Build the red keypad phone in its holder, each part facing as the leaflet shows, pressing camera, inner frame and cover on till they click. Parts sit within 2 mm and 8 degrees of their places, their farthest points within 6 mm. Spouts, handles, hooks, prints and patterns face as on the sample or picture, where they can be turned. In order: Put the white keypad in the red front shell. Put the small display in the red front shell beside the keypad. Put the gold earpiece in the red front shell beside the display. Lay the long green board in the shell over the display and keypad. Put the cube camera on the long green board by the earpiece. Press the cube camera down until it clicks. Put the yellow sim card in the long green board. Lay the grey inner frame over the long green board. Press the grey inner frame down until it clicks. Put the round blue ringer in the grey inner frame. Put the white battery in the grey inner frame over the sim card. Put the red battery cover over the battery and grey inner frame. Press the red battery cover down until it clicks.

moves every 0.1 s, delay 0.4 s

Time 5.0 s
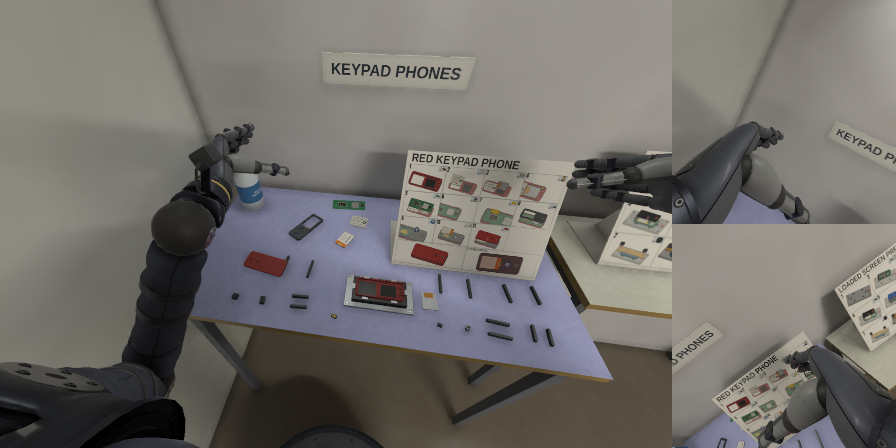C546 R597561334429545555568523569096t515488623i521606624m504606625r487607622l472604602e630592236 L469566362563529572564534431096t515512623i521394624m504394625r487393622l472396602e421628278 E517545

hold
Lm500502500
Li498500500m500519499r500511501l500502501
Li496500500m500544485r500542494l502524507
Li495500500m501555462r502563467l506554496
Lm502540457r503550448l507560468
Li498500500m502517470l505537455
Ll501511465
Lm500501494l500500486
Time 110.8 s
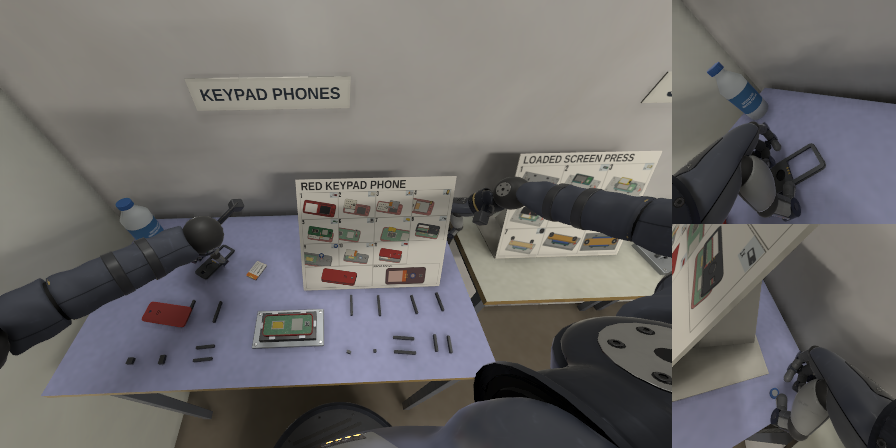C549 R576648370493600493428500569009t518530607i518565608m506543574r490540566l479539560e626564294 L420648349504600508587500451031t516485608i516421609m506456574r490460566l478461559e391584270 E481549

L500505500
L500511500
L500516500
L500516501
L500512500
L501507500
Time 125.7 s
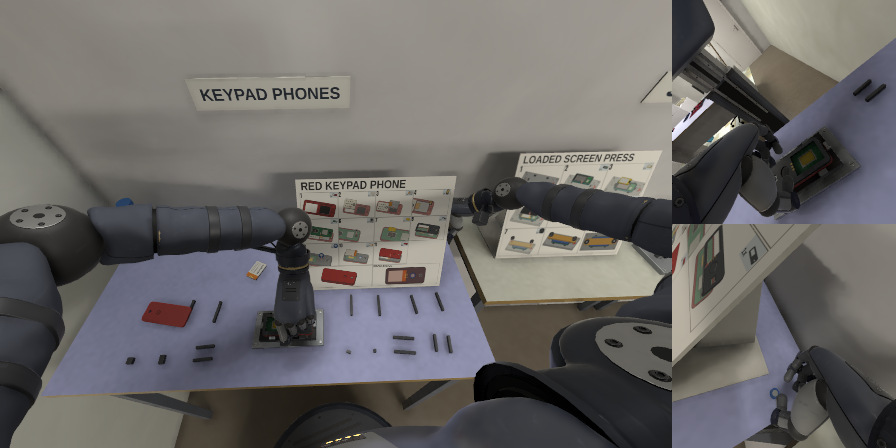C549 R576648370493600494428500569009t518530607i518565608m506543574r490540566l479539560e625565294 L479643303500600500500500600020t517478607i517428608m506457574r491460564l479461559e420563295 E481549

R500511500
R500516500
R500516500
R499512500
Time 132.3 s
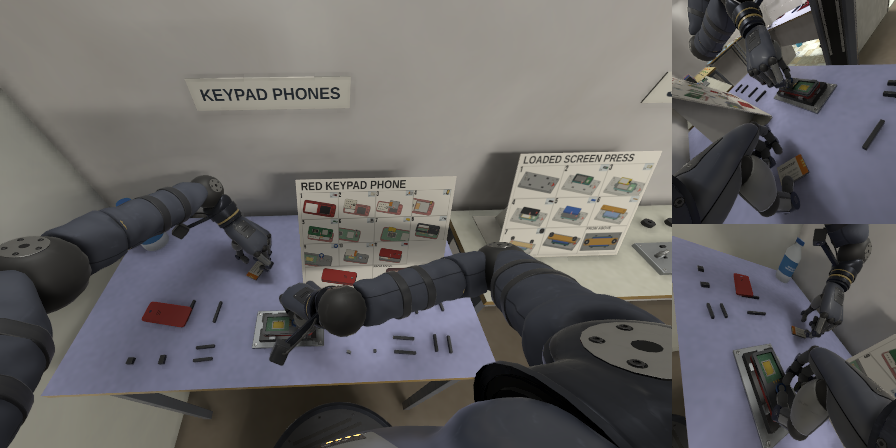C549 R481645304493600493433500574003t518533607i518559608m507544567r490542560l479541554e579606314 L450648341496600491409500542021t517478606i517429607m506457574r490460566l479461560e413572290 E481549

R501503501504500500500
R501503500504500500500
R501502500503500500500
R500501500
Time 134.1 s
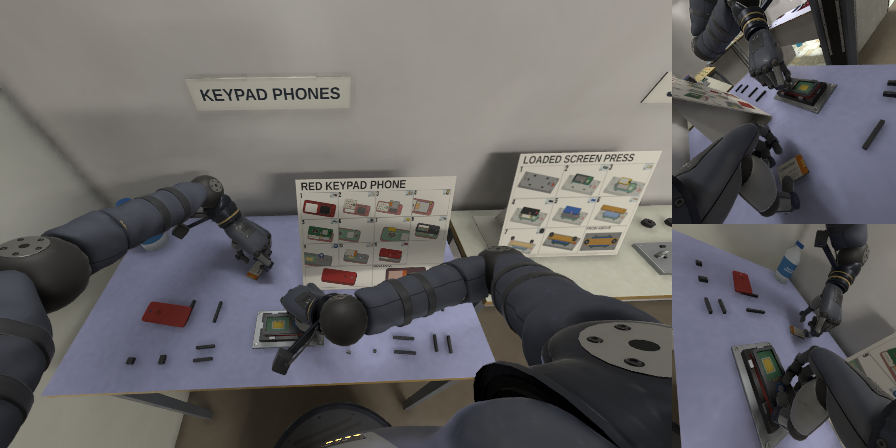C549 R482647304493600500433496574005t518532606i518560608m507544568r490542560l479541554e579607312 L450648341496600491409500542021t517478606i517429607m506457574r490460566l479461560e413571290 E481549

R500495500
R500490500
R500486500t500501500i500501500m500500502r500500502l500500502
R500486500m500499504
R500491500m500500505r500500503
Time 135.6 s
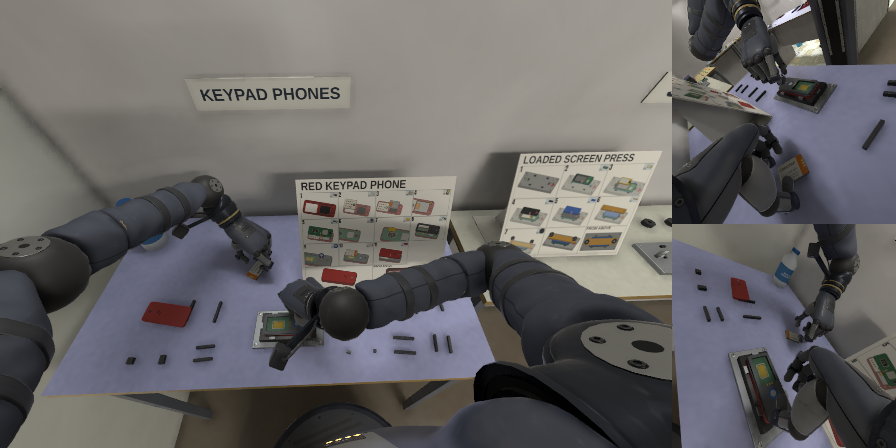C549 R482641305493600500433496574010t517529607i518565608m507544574r490542565l478540558e578606314 L450648341496600491409500542021t517478606i517429607m506457574r490460566l479461560e413571290 E481549

L500512500
L500507500
L500504499
Li500499500
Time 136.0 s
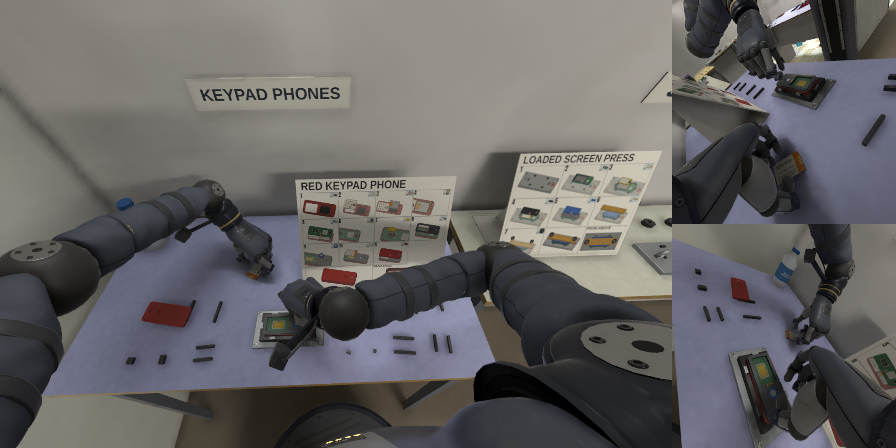C549 R482642305493600500433496574009t517530607i518565608m507544574r490541566l479539560e578606314 L450652341496600491409500542021t517478606i517429607m506457574r490460566l479461560e415574290 E481549

R499500500 Li500499501
Lt500496501i500503501
Li500504501
Li500505500
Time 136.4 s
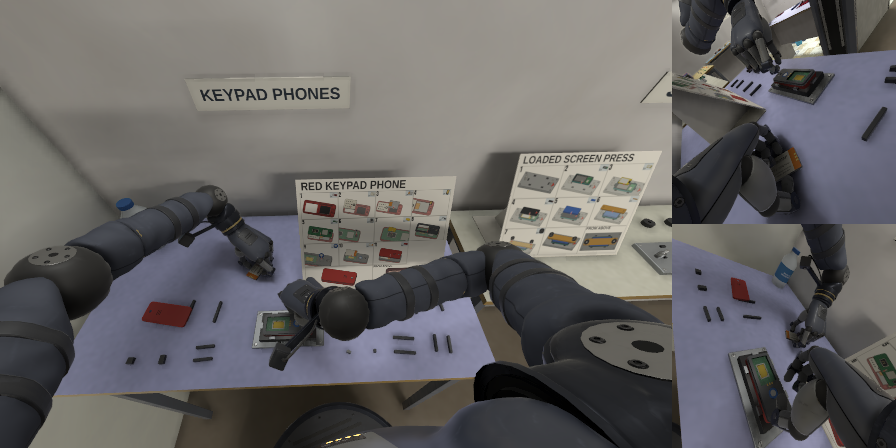C549 R482641305493600500433496574009t517530607i518565608m507544574r490540566l479539560e578606314 L450656342496600491409500542020t517478606i517429607m506457574r490460566l479461560e416577290 E481549

Lt501496500i501505500
Lt500499500i500500501
Li500501499m500500499r500499499l500500499
L500503499t500497499i500504499m500500497r500500497l500500497
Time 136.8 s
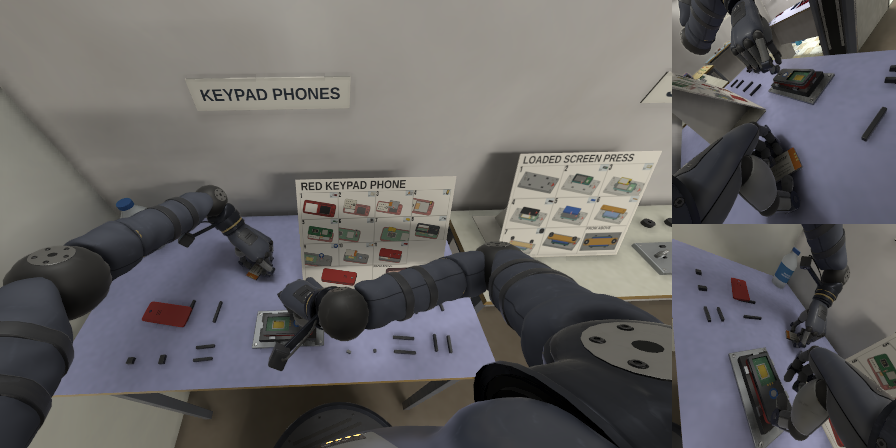C549 R482641305493600500433496574009t517530607i518565608m507544574r490540566l479539560e577606314 L450655342496600491409500542018t517477606i517431607m506457574r490460566l479461560e416577290 E481549

hold
Lt500496499i501505499m500500497r500500497l501500497
Lm500500497r500500497
Lm500500497r500500497l501499498
Lm500500497r500500497l500499498
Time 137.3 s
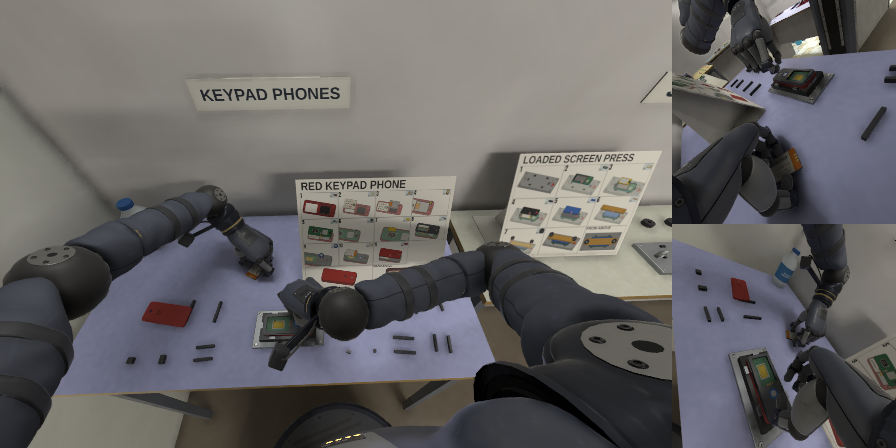C549 R482641305493600500433496574009t517530607i518565608m507544574r490540566l479539560e577606314 L450656342496600492409500542016t517475606i517433607m506457573r490460565l479461558e416577290 E481549

hold
R500499500 Lm500500497r500499497l500500498
R500493500e499495505 L500500499
R501483501500499500500 L501497499m500500497r500499498l500499498
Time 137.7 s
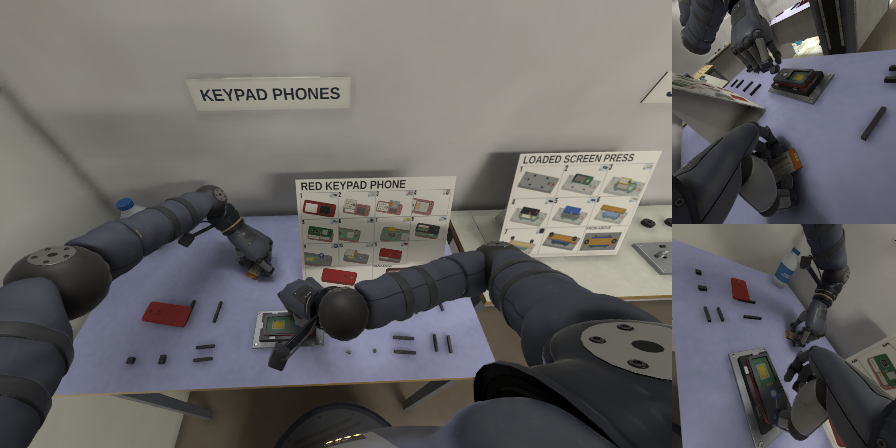C549 R482641305493600500433496574009t517530607i518565608m507544574r490540566l479539560e577606314 L450655342496600491409500542015t517475606i518433607m506457569r490460561l479460555e416577290 E481549

R506469506500494501500 L500490499
R512459512499489502500 L500481498e489484499
R520457519499482504500 L504468492502499501500m500499499r500499499l500499499e475471494
R525461524499477505500 L509458484505497501500e462464487
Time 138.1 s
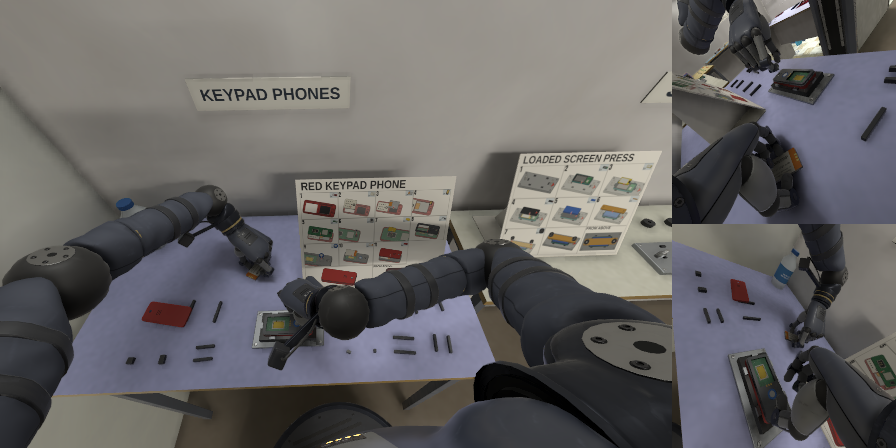C549 R482639304493600500433496574009t517530607i518565608m507544574r490540566l479539560e577605315 L450655341496600491409500542015t517475606i518433608m506456566r490460558l478460553e416577290 E481549

R526466525500476506500 L512459474507496501500e458464480
R524471523500478506500 L515465467508495501500m500499499r500498499e462466477
R523474524500478506500 L518469462509494501500
R524473525501477506500 L521470458511494501500
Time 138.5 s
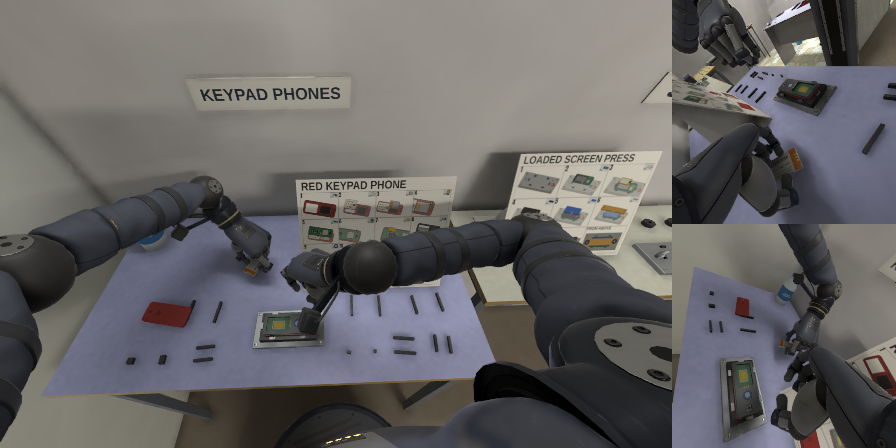C549 R488623311490599497419493559009t517530607i518565607m507544574r490540566l479539560e587592319 L451645339495600493409498541015t517475607i518433608m506456564r490459557l478458551e410570289 E481549

R525472525502478507500 L522471455512492500500e477462474
R522476521501480506500 L523474454511487499500
R517481517501484505500 L521480459509481497500
R511488511501489503500 L514492472505477494500
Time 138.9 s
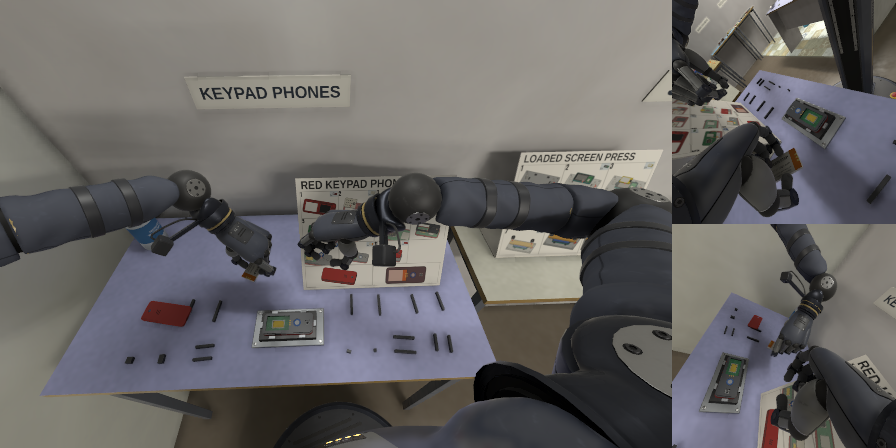C549 R498609321483598493405485528009t517530607i518565607m507544574r490540566l479539560e608573313 L458629325493599507406491532016t517475607i518433608m506455563r490457556l478458551e393553279 E481549

R506493506500493502500 L507502486501475492500
R502497503500496501500 L504508493499475491500e496499494
L503511496498475492500e485529491
L502512498497474492500e479550487
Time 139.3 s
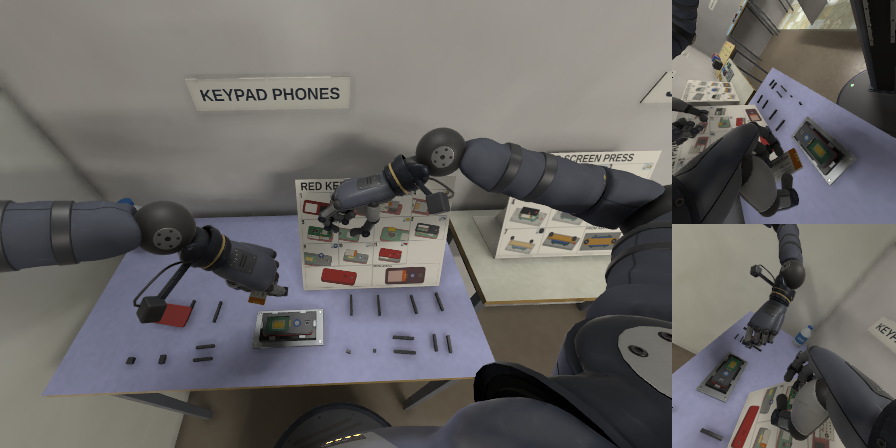C549 R507600330476597490403477502009t517530607i518565607m507544574r490540566l479539560e614567308 L466620308491597521401489509016t517475607i518433608m506455563r490457556l478458551e385537269 E481549

L500512500497471492500
L500513500497470492500
L501513500497470493500
L502513500497469494500
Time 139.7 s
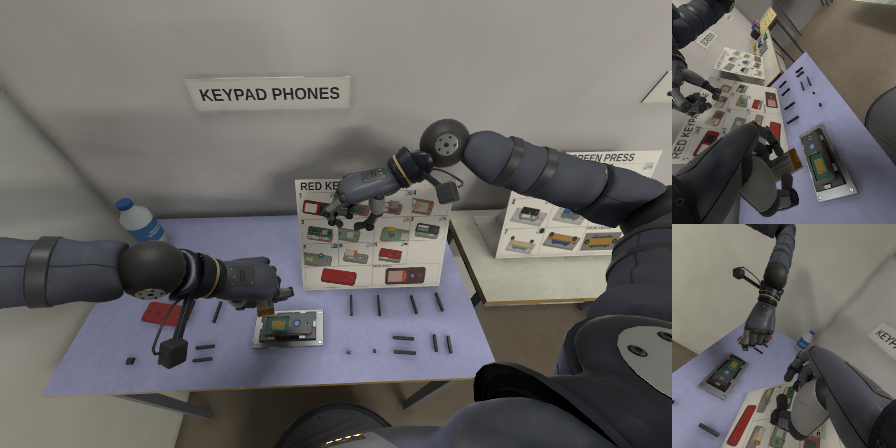C549 R508599331476596489403475497009t517530607i518565607m507544574r490540566l479539560e615567308 L468623305496598517404501471016t517475607i518433608m506455563r490457556l478458551e382538264 E481549

L502513499496469494500
L501513499496470494500e507533500
L501513499496471495500e510529504
L502513499495471495500e513528507
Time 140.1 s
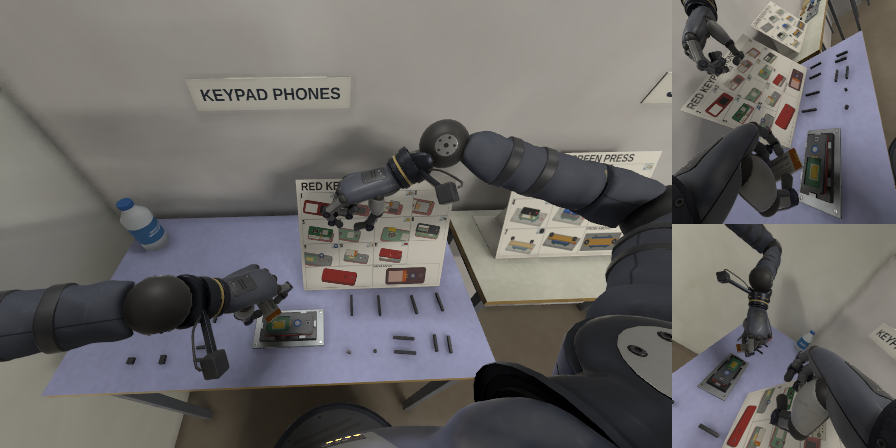C549 R508599331476596489403475497009t517530607i518565607m507544574r490540566l479539560e615567308 L469629305500599511426508433016t517475607i518433608m506455563r490457556l478458551e377560259 E481549

L502514499494471495500
L502515499495474497500
L501516499496479498500
L501515499497486499500
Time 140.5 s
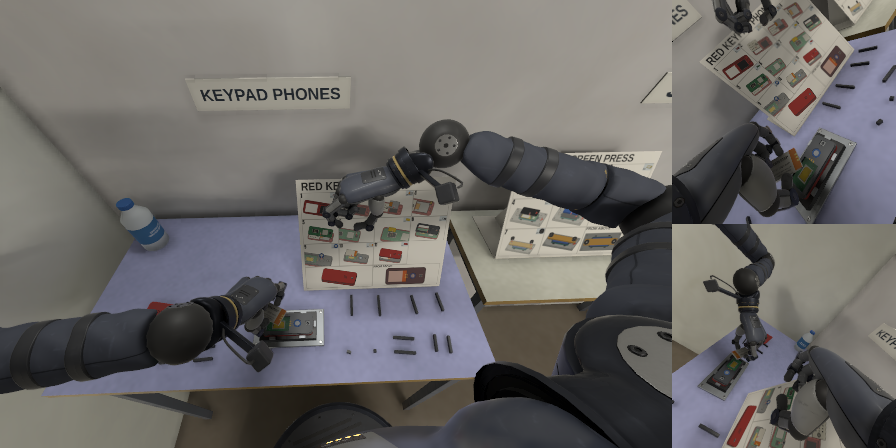C549 R508599331476596489403475497009t517530607i518565607m507544574r490540566l479539560e615567308 L470635304505600506464507407016t517475607i518433608m506455563r490457556l478458551e379575258 E481549

L501514499498493499500
L500510500500497500500
hold
hold
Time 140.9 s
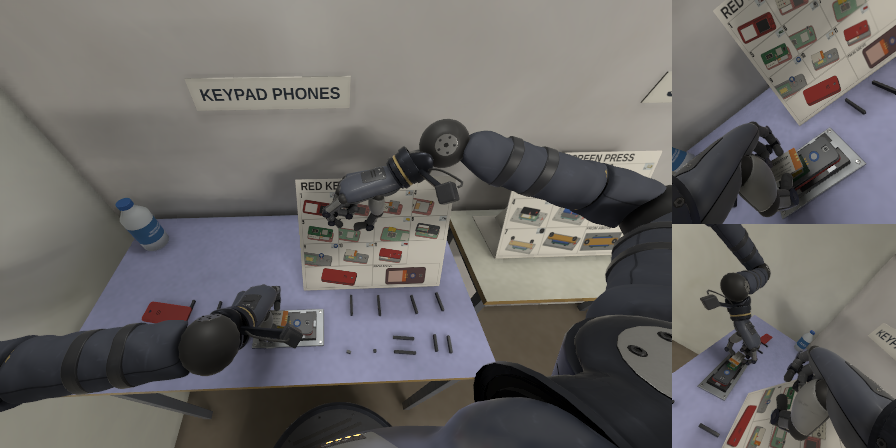C549 R508599331476596489403475497009t517530607i518565607m507544574r490540566l479539560e615567308 L470641303509600501499501400016t517475607i518433608m506455563r490457556l478458551e385587261 E481549

L500500500
L500503500500500499500
L499505499501500498500
L498505499501499497500
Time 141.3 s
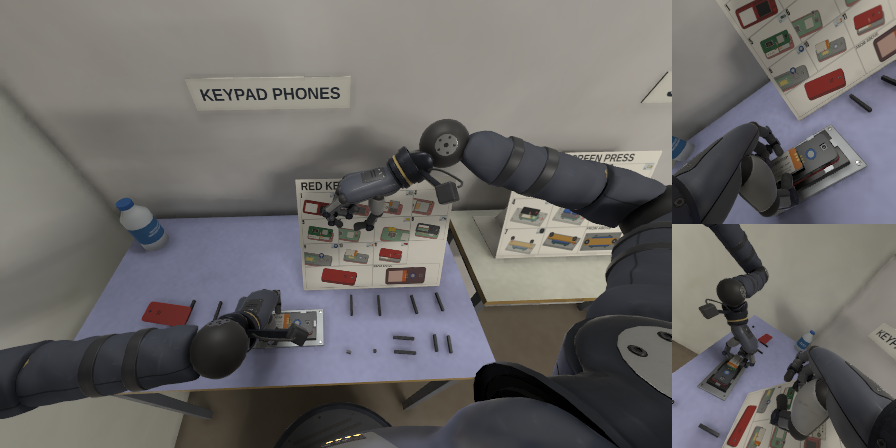C549 R508599331476596489403475497009t517530607i518565607m507544574r490540566l479539560e615567308 L470645303509600501504500400016t517475607i518433608m506455563r490457556l478458551e387590261 E481549

L499503499501499498500
L500501500
L500501500
Le499497502
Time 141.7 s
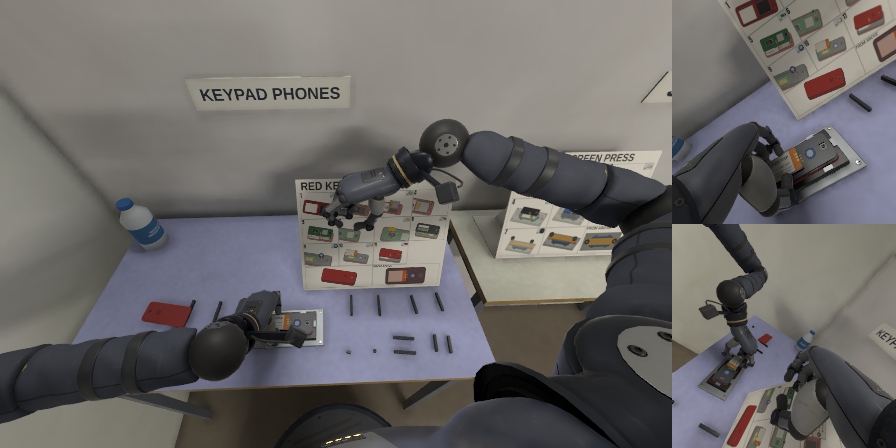C549 R508599331476596489403475497009t517530607i518565607m507544574r490540566l479539560e615567308 L470646303511599501504501400016t517475607i518433608m506455563r490457556l478458551e387591260 E481549

hold
hold
hold
L500500500
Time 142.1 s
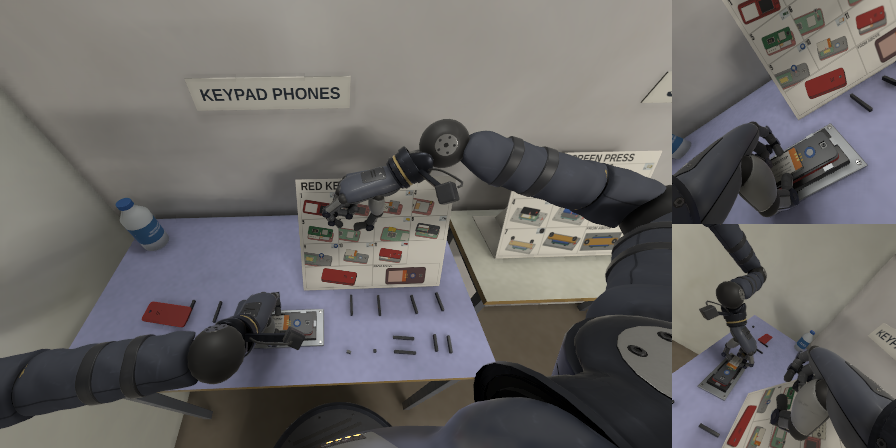C549 R508599331476596489403475497009t517530607i518565607m507544574r490540566l479539560e615567308 L470647303513599502505502400016t517475607i518433608m506455563r490457556l478458551e386592258 E481549

L500500501499500500500
hold
L501501501500499500500
L500501500500500500500
L499501500500501500500
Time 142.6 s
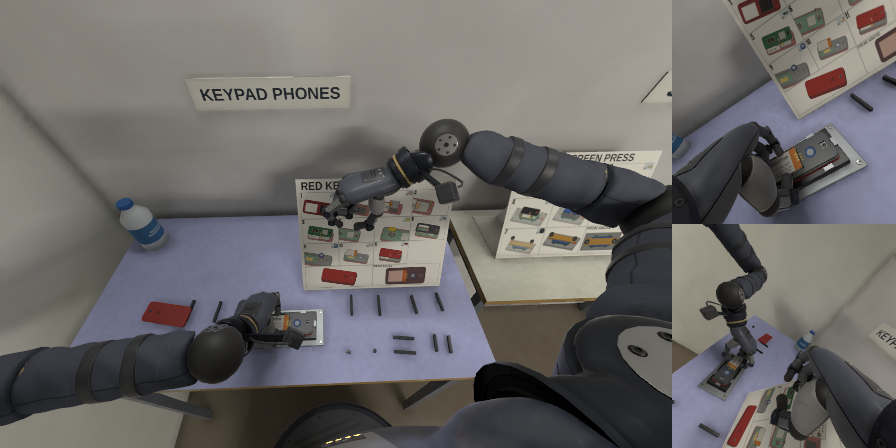C549 R508599331476596489403475497009t517530607i518565607m507544574r490540566l479539560e615567308 L470647303513599502505501400016t517475607i518433608m506455563r490457556l478458551e386591259 E481549

L499501500500502500500
L499501499
L499501499500500500500
L500501499500499500500
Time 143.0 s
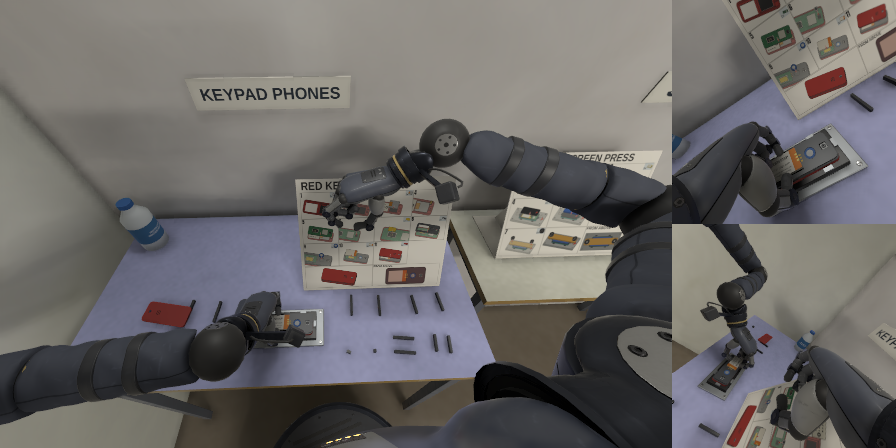C549 R508599331476596489403475497009t517530607i518565607m507544574r490540566l479539560e615567308 L470647304513599501505501400016t517475606i518433608m506455563r490457556l478458551e386591259 E481549

L501501500
Lt500498499i500505498
Lt500499500i500502500
Lt500501500i500499500
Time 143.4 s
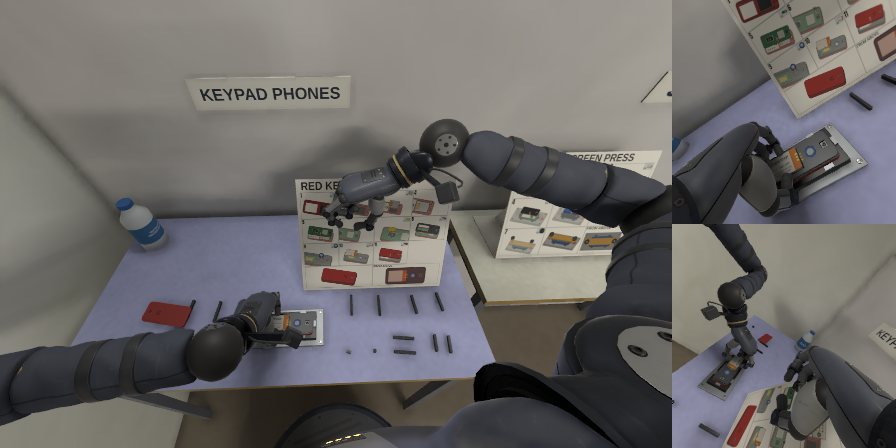C549 R508599331476596489403475497009t517530607i518565607m507544574r490540566l479539560e615567308 L470647303513599501504501400016t517474606i518433608m506455563r490457556l478458551e386590259 E481549

Lt500503500i500498500
Lt500504501i500496500
L500501500t500503500
hold
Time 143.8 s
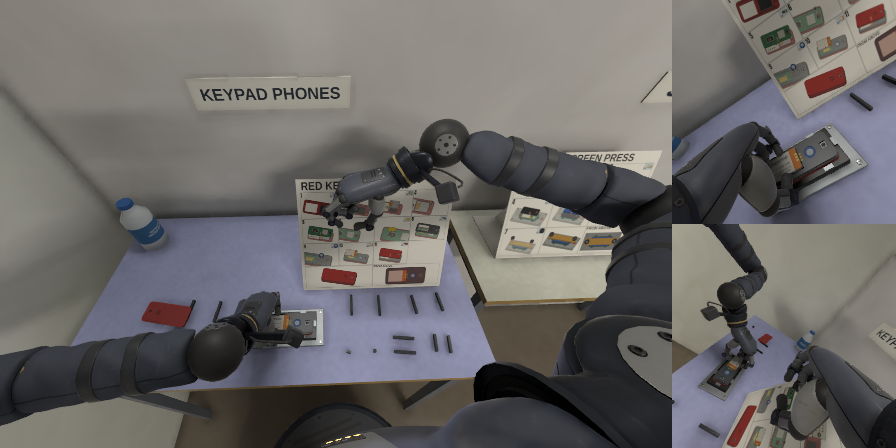C549 R508599331476596489403475497009t517530607i518565607m507544574r490540566l479539560e615567308 L470647303513599501504501400016t517474606i517432608m506455563r490457556l478458551e386591259 E481549

Lt500502500
L500500500
L500496500
L500491500t499501501
L500486500t499500500m500501504r500501502l500501501
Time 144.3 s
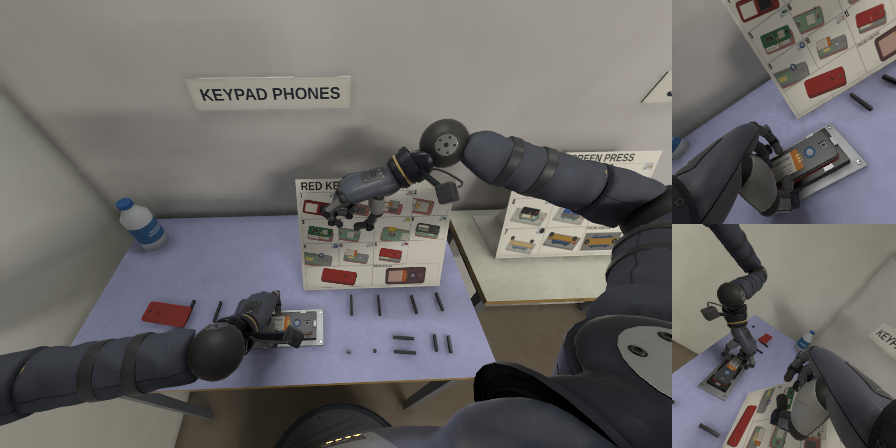C549 R508599331476596489403475497009t517530607i518565607m507544574r490540566l479539560e615567308 L470647304513599501504501400021t517478606i517429608m506455563r490457556l478458551e386591259 E481549

L500485500t500499500m500501506r500502506l501502505
L500490500m500500506r500501504l500501503
Lm500500506r500503504l501502505
Lm500501505r500502504l501501504
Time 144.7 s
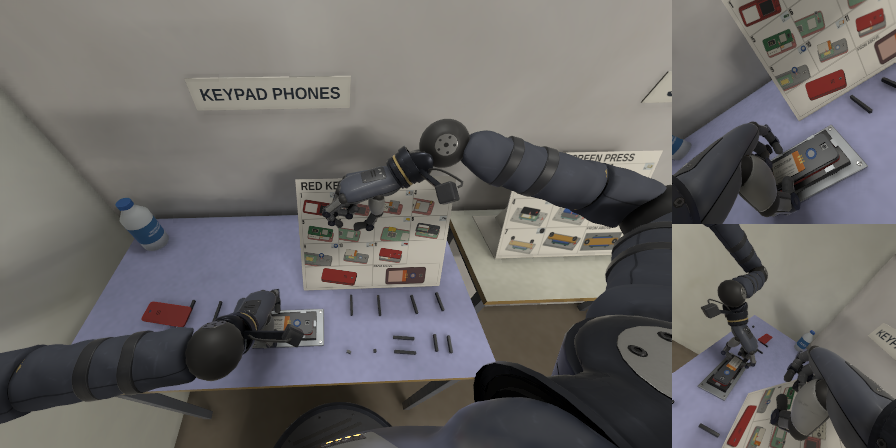C549 R508599331476596489403475497009t517530607i518565607m507544574r490540566l479539560e615567308 L470645303513599501504501400022t517479607i517428608m506455563r490457556l478458551e386590259 E481549

Lm500501504
Ll500500502
Lm500500501r500500502
L500501500t500496500i500505500m500500501r500499502l500500501
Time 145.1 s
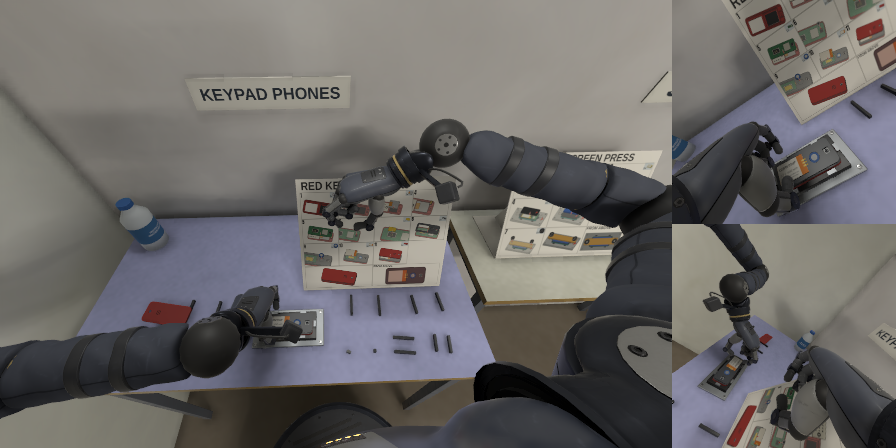C549 R508599331476596489403475497009t517530607i518565607m507544574r490540566l479539560e615567308 L470641303513599501504501400021t517478606i517428608m506456571r490460561l478461556e386589260 E481549

L499502500500500501500t501490500
L498504500500500503500i500505500
L498507499499500506500t500497500i500505500
L497510499499500508500t500502500i501505500e508501510
L497510500499500507500t500502500e507501508
